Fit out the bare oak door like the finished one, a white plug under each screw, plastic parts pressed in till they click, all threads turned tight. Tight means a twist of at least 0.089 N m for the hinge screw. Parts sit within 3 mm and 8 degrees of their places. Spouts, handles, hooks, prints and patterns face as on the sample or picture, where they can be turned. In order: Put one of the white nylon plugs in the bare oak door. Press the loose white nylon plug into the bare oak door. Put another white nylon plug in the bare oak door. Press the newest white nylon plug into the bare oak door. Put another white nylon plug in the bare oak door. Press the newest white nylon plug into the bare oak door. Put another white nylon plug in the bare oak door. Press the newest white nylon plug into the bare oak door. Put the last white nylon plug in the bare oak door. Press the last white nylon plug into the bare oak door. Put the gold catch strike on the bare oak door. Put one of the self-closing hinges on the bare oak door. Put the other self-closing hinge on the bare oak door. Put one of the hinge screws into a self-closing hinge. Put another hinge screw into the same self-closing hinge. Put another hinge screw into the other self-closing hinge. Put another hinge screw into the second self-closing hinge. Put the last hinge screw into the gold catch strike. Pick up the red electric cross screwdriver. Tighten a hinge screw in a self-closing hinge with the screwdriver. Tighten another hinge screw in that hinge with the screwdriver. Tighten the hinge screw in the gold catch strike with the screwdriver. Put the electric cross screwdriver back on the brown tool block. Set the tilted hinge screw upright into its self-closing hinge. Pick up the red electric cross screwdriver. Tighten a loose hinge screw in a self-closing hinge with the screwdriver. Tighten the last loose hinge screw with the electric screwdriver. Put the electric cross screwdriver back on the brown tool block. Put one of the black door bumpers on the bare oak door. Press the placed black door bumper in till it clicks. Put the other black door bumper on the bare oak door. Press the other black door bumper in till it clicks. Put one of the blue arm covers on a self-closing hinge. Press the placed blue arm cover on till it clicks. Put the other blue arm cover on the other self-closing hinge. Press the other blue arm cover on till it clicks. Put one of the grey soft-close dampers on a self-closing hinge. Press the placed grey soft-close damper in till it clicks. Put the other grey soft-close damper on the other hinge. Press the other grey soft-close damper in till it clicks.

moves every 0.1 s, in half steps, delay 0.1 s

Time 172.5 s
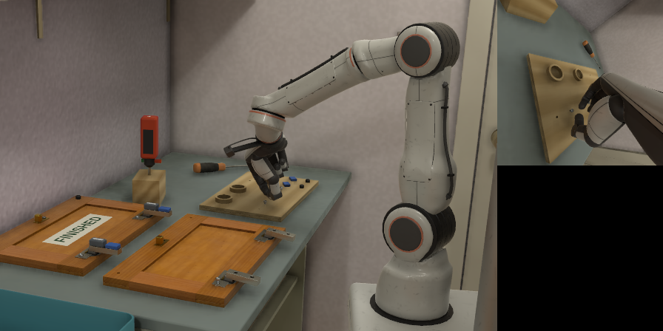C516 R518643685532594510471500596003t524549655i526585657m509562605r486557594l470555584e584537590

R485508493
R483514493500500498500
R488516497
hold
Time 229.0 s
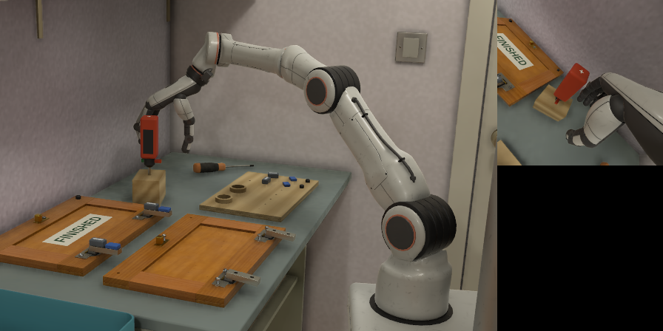C516 R446617712501600499400501507080t521516677i530617678m506617678r482618673l461621655e545567638

R480496504
R492496499
hold
hold
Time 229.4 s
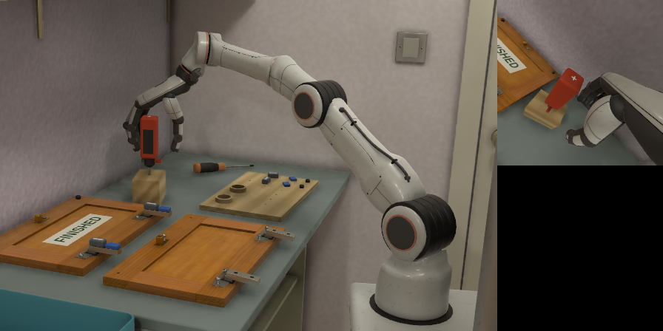C516 R440617713500600499400500507080t521516677i530617678m506617678r482618673l461621655e540573641

hold
hold
R502498496
R502496496
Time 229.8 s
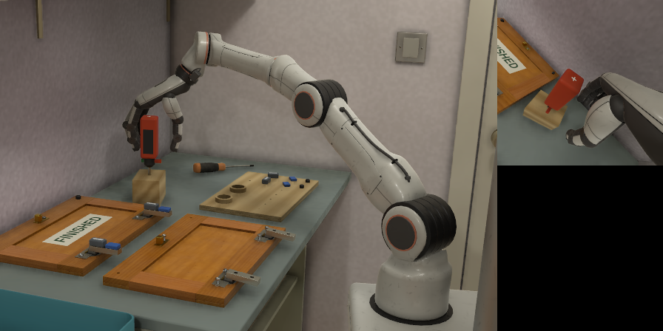C516 R440617713500600500400500507080t521516677i530617678m506617678r482618673l461621655e540573641

R502496496
hold
hold
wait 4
R501496488t500502500i500499500m500499500r500498500l500498500
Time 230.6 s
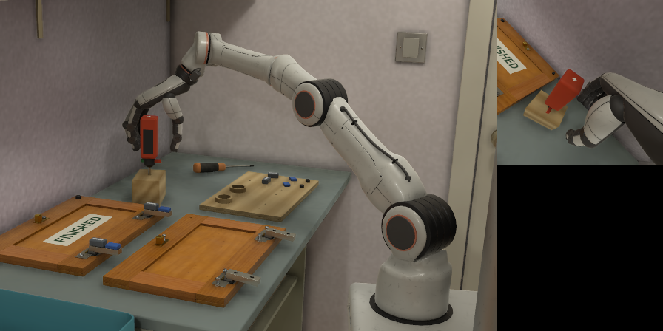C516 R440617713500600500400500507080t521516677i530617678m506617678r482618673l461621655e541573640

R500496476t500508500i500496500m500498500
R499494460t500503500i500499500m500499500
R500496448t500499500i500499500m500499500
R499496440
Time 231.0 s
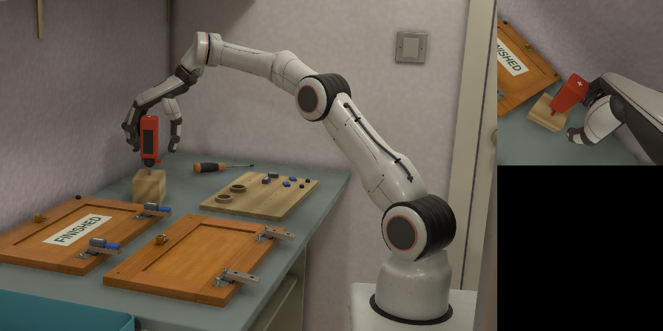C516 R439616709500600500400500507073t521521677i530615678m506616678r483617673l461619655e542568637

R497498440
R498498452
R499498468
R501496484
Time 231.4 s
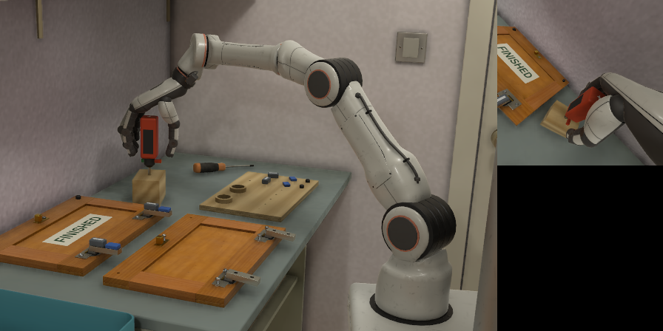C516 R439616697500600500400500507076t521518677i530615678m506615678r483617673l461619655e546559628

hold
hold
hold
R500498498t500503500i500497500m500497500r500497500l500497500
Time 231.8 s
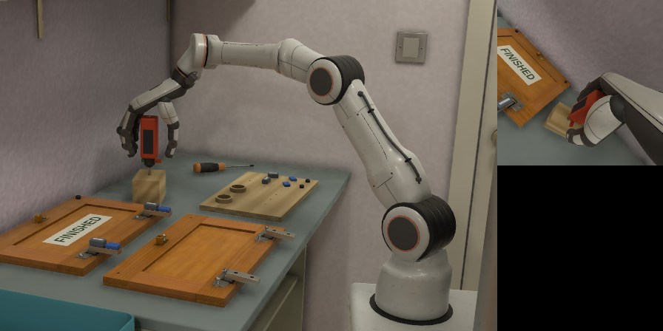C516 R439616695500600500400500507076t521518677i530615678m506615678r483617673l461619655e546558627

R498498498t500505500i500495500m500495500r500495500l500495500
Ri500495500m500495500r500495500l500495500
Rt500504500i500495500m500495500r500495500l500495500
Rt500504500i500495500m500495500r500495500l500495500
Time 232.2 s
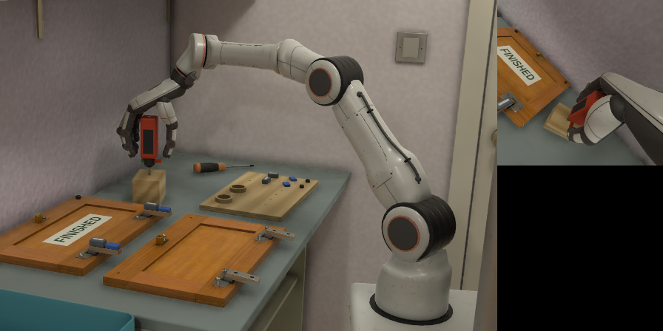C516 R438616695500600500400500507067t521522677i530610678m506610678r483611673l461613655e546558627

Rt500504500i500494500m500495500r500495500l500495500
Rt500504500i500494500m500495500r500495500l500495500
Rt500504500i500494500m500495500r500495500l500495500
Rt500504500i500494500m500495500r500495500l500495500
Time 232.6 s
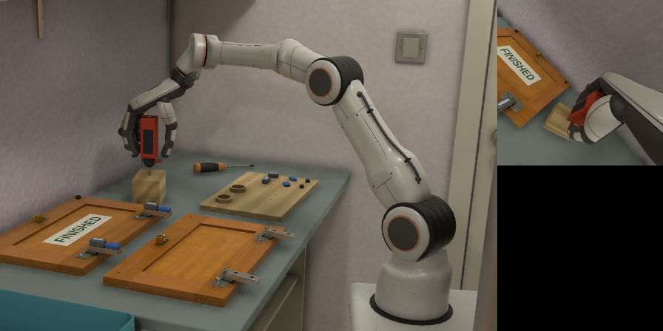C516 R438616695500600500400500507056t522526677i530603678m506605678r483606673l461607655e546558627

Rt500504500i500494500m500495500r500495500l500495500
Rt500505500i500494500m500495500r500495500l500495500
Rt500505500i500494500m500495500r500495500l500495500
Rt500505500i500499500m500495500r500495500l500495500
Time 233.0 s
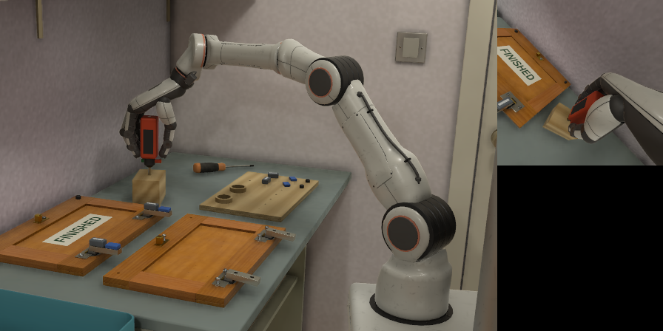C516 R438616695500600500400500507045t522531677i530597678m506598678r483599673l461601655e546558627

Rt500505500m500495500r500495500l500495500
Rt500506499i500494499m500498499r500493500l500494500
Rt501520495i499485496m500494497
Rt502533490i499478494m500490496
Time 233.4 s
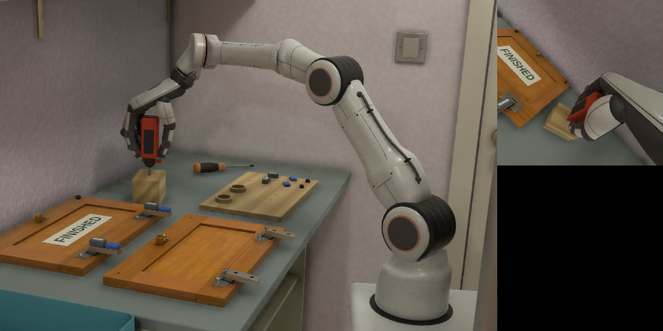C516 R438616695500600500400500507039t522535677i530595679m506596679r483592673l461594655e546558627

Rt503536488i499477493m500489496
Rt503537488i499476493m501488496r500498500l500499500
Rm501487496l500498500
Ri499475492
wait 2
R502492498
R502484498
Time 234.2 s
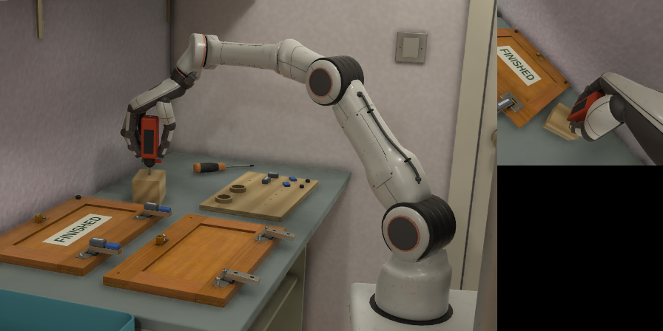C516 R438616695500600500400500507036t522538677i530594679m506595678r483587673l460590655e546558627

R502466498
R502448498
R502432498
R502430498
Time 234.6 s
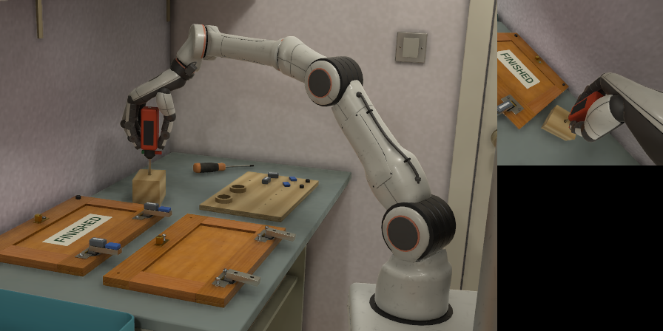C516 R438609695500600500400500507036t522538677i530594679m506595678r483587673l460590655e546558627

R502438498
R504452498
R506468496500498500500
R511480489500496500500
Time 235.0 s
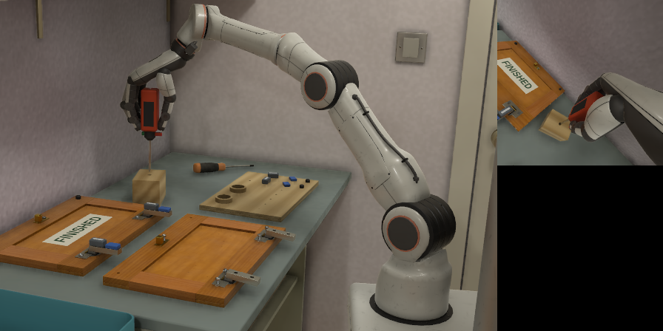C516 R438597695500600500400500507036t522538677i530594679m506595678r483587673l460590655e544561629

R528492474500492500500
R547494458500488500500
R565494440500484500500
R576494429500480500500
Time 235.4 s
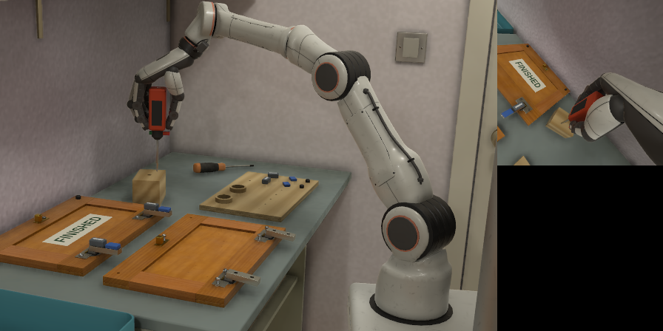C516 R445596689500600500400500500036t522538676i530594679m506595678r483587673l460590655e549555625

R584496423500478500500
R582496425500478498500
R582496425498478498500
R582496425498478498500
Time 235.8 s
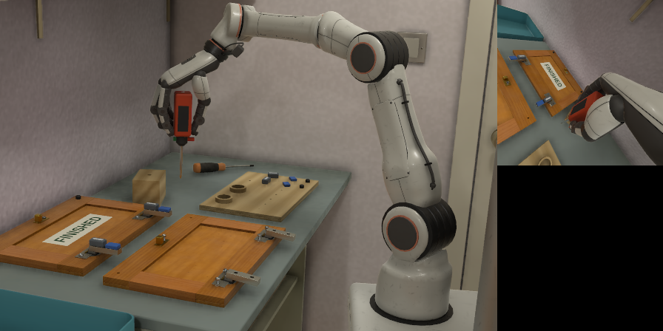C516 R463597673499600501401499484036t522538677i530594679m506595678r483587673l460590655e565543611

R582496425498478496500
R582496423498478496500
R582496425498478496500
R584496425498478496500
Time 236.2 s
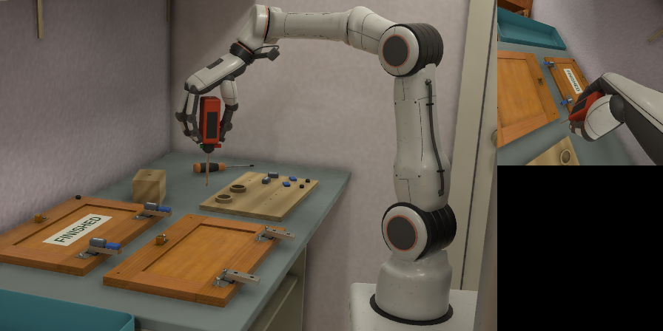C516 R480597657498600501405499468036t522538677i530594679m506595678r483587673l460590655e578538597

R582496425498478496500
R582496425498478496500
R582496427498478496500
R578496429498478496500
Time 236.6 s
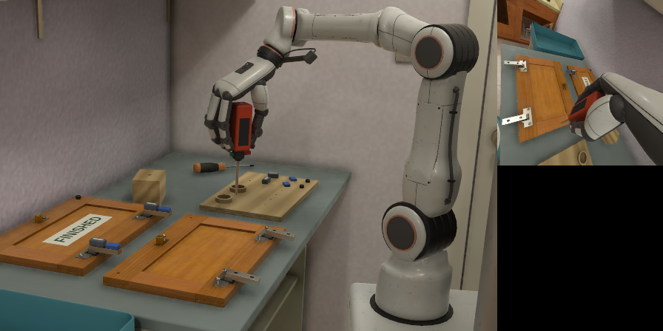C516 R498597641498600502411499454036t522538677i530594679m506595678r483587673l460590655e591537583

R569500436498480496500
R558508447498484496500
R539528467498490496500
R521544482498494496500
